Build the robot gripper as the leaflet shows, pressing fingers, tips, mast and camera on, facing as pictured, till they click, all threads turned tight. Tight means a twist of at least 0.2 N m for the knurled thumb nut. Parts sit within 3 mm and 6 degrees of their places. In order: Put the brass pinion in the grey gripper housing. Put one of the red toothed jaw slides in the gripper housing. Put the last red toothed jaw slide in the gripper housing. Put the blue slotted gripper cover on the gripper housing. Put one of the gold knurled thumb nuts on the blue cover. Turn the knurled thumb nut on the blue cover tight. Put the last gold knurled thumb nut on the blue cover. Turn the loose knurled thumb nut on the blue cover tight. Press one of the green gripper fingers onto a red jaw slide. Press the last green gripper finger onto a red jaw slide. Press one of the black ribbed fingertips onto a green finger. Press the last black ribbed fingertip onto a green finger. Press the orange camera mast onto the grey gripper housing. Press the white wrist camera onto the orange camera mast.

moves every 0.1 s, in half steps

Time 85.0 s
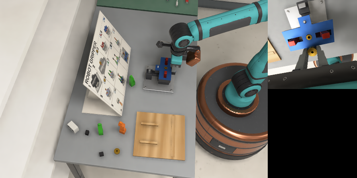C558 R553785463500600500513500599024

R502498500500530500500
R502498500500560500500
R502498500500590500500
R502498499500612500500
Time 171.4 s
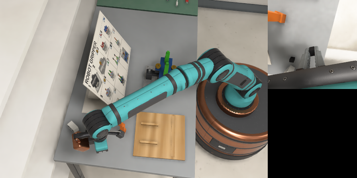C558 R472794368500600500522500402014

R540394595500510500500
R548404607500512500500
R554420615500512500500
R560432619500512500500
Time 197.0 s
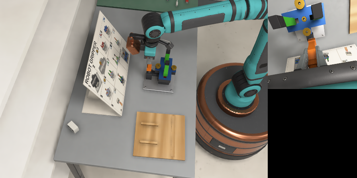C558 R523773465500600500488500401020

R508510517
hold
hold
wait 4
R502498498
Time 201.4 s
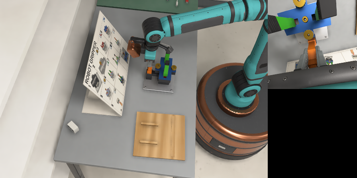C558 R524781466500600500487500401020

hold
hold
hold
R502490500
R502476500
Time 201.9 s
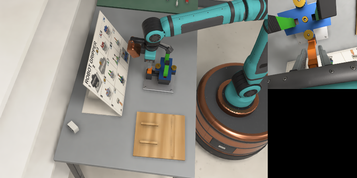C558 R524780466500600500487500401034

R502452500
R502422502
R504400498500498500500
R507394491500494498500
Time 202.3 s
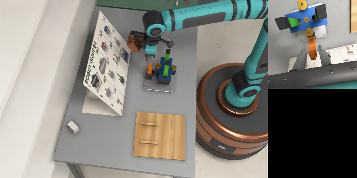C558 R524769466500600500488500401034

R507404473499482496512
R500422446501460494500
R489444419501438492500
R472464401502422488500
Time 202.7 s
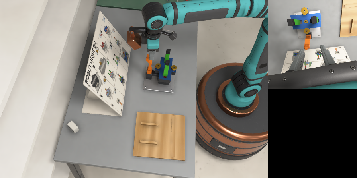C558 R524754458502600501508501400046

R457476394503414486500
R442484396505410487500
R436488401507408487500
R430492406508408489500
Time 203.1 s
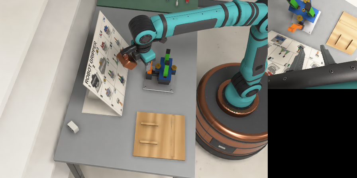C558 R514751440508599507559501419046

R424496410510408490500
R417498413511408491500
R411500417512408493500
R408502421511408496500
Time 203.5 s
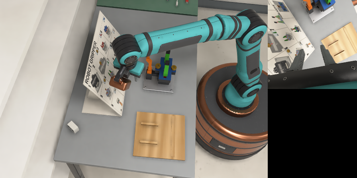C558 R499750424506598519593501464046

R404504423512408498500
R401506426512408499500
R396508430514410501500
R394512433514410505500
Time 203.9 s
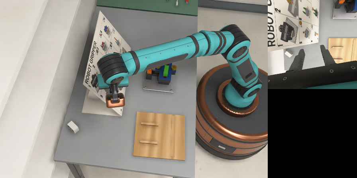C558 R482751410495596527598500521046

R389516436513412507500
R384522439510416508500
R379532441508430506500
R381544450505458506500
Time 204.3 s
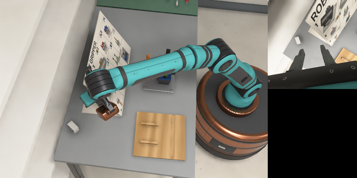C558 R461755399478594526575500566046

R387558462502482504500
R397580479
R411600491
R433616503
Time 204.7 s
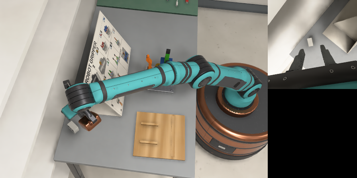C558 R442769393474593525569500572046

R456618509
R477606511
R490588510
R499562504
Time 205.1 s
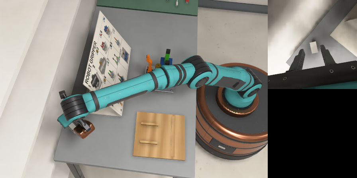C558 R436788394474593525569500572046

R501540504
R503518503
hold
hold
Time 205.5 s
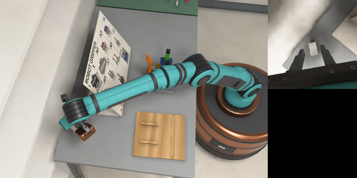C558 R436794395474593525569500572046

hold
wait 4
R500510503501500499500
R500524503
R499542501
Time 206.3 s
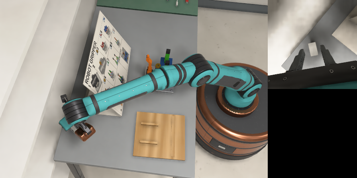C558 R436796395475593525569499572046

R500550503
R503548503
R503542503
R501528501
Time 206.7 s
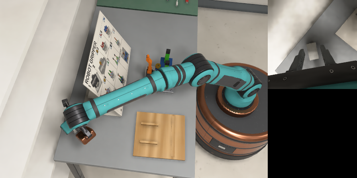C558 R436805395475593526570499572046

R501518501
R501508501
hold
hold
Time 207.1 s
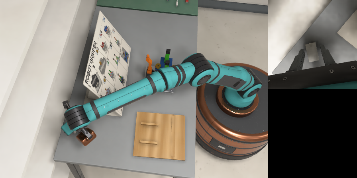C558 R436808395475593525569499572046

R501498501500500500460
R501498501500500500460
R501498501500500500460
hold
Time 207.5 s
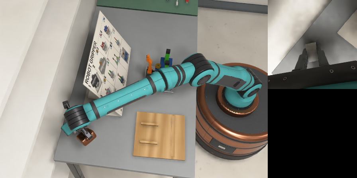C558 R436808395475593526569499572025

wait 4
R501484501
R504468499500502500500
R517442489500508500500
R537428478499518501500
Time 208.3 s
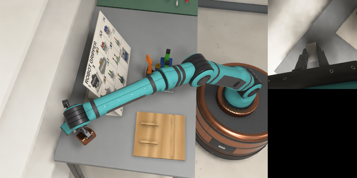C558 R436804394475593526571499571025

R567426465500542500500
R592434458500564500500
R610448459500582500500
R617456464500590500500
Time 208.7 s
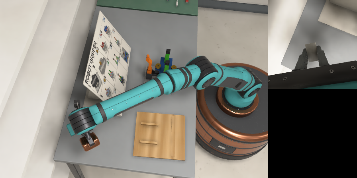C558 R450792387484593532590500544025

R622460477501592498500
R624462486501592498500
R626464497500592498500
R626466506500592500500
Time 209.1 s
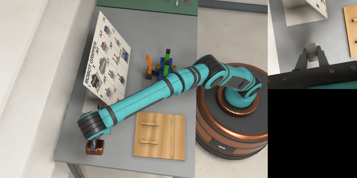C558 R472786383504593536599500489025

R625466516500594500500
R622468524500594498500
R618466533499594498500
R615466540499592498500
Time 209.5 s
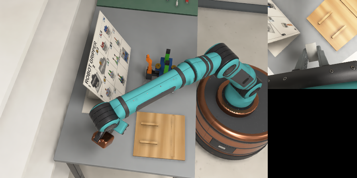C558 R493781387523593528578500437025

R610466550500592500500
R606466557500592500500
R595468566498592499500
R589466573498592499500
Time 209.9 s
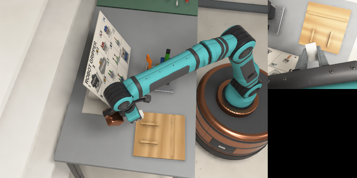C558 R512775396534593512531501405025

R580466579498592499500
R572466586500592500500
R561466592500592500500
R554468596502592500500
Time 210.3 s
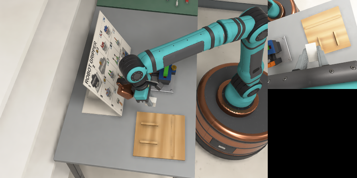C558 R525770410535593490474500403025

R541466601502590501500
R532468604503590501500
R520468605501590502500
R509470609500590500500
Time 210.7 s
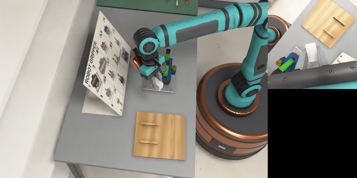C558 R531764429525593473426500433025

R498472612500590500500
R488474613500590500500
R476476613502586501500
R466478611502580501500
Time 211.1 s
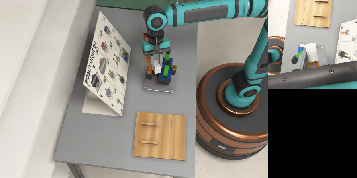C558 R529760449507593464402500482025

R462484599502560500500
R461492582502540500500
R468498555
R477504534502508500500
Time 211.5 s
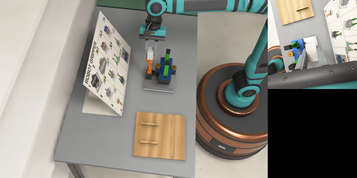C558 R523758464496593464401501512025

hold
hold
hold
hold
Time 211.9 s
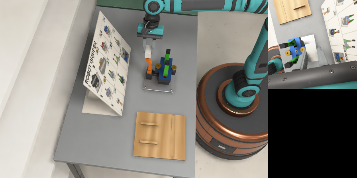C558 R521759466496593464401501513025

hold
hold
R504498497
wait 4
R502500500502498502500
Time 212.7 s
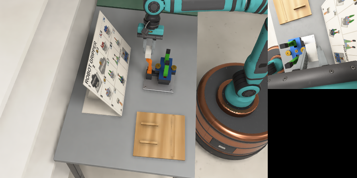C558 R521759466496593464401501513025

R502504500504498503500
R502506500
R502508500502500504500
R502510500
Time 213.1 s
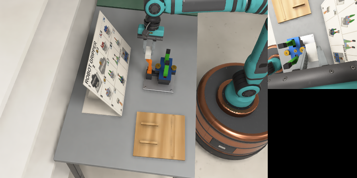C558 R521761466495594466401498512025

R502510498
R504510498
R502510500
R502510500
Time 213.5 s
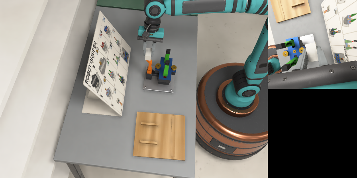C558 R521763466494594466401498512025

R502510500
R502508500
R502510500
R502514500
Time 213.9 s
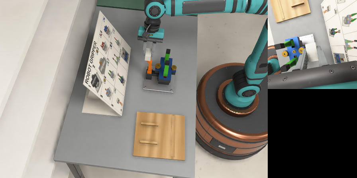C558 R521764466494594466401498512025

R502516500
R502518500
R502498500500500500500
hold
hold
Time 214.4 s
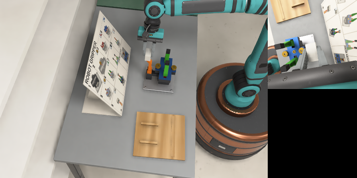C558 R521764466494594465401499512025

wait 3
R502496500502500500500
R502494500
hold
hold
R502498500500500500500
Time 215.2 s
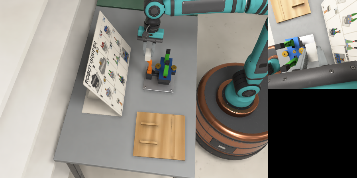C558 R521764466494594465401499512025

hold
hold
hold
R502498500500500500514
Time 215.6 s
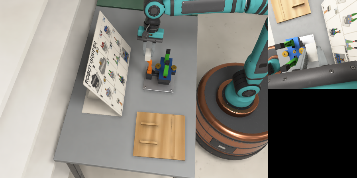C558 R521764466495593465401499512028

hold
hold
hold
R504490500502500502500
R504476500
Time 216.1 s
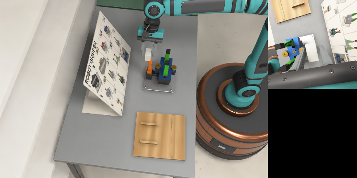C558 R521764466495594465401499512039

R506454499506500501500
R508424501512500499500
R520402500522500497540
R542392499535500494540
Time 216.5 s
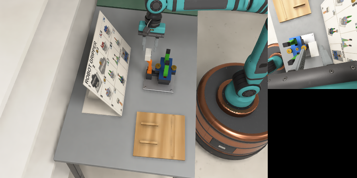C558 R522752466495596471401498512039

R564402494541500493540
R576426493541500493520
R572456493534500494500
R554484494522500495500
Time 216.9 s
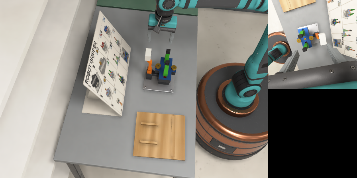C558 R534738465499600495401499512080

R532500496
R514504498
R506500499502500500500
hold
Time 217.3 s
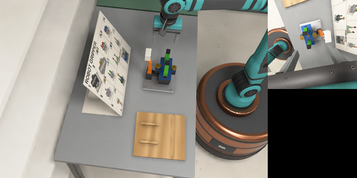C558 R538739465500600500401500512080

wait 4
R502498502
hold
hold
R504498502
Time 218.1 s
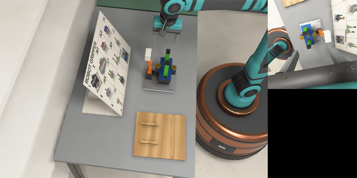C558 R538739465500600501401500512080

hold
hold
hold
hold
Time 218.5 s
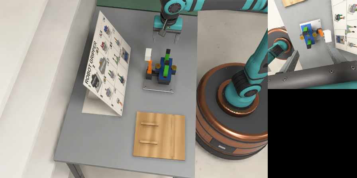C558 R538739465500600501401500512080

hold
hold
hold
hold
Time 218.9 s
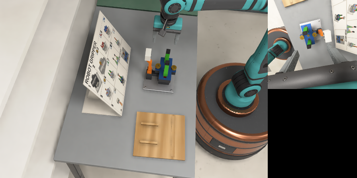C558 R538739465500600501401500512080

done
